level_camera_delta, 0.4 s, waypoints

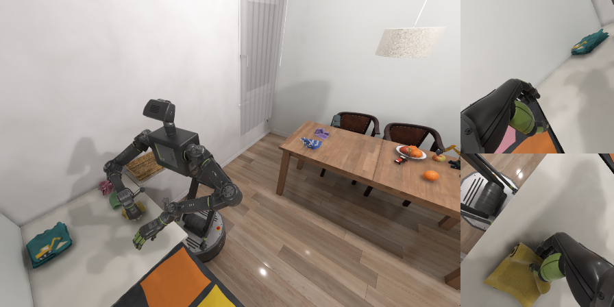R -670 981 719, -49 76 43, 58 65 -50, 7, tips 17 36 124, 21 58 125, 4 58 124, -12 54 122, -27 56 109. L -455 843 454, -36 91 -22, 76 42 49, 51, tips 15 -14 125, 21 -80 125, 4 -80 126, -13 -81 122, -28 -82 110. Base. Camera 1774, -2 58 81, 100 4 0

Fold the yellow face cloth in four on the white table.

R498501500499500500493t501520492i500491497m500496498r500501500l500501500 L500500500500500500501t499500500i500501500m500500500r500501500l500501500 B499500500
